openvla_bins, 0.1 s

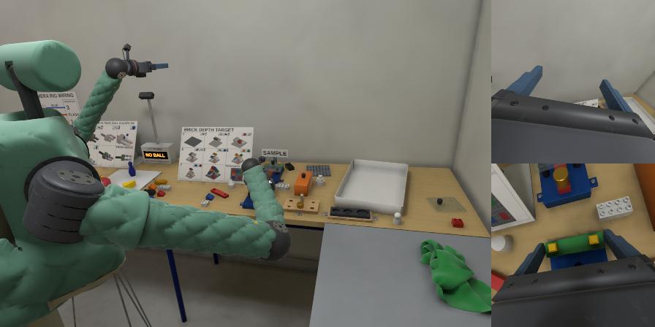R 78 110 1590, 25 43 86, 95 4 -30, 110. L -410 -456 1524, 62 -29 73, 78 20 -59, 110. Base. Camera 767, -9 -92 -39

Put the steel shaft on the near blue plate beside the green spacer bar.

127 121 122 128 128 128 255 128 128 128 128 128 128 255 128 128 128
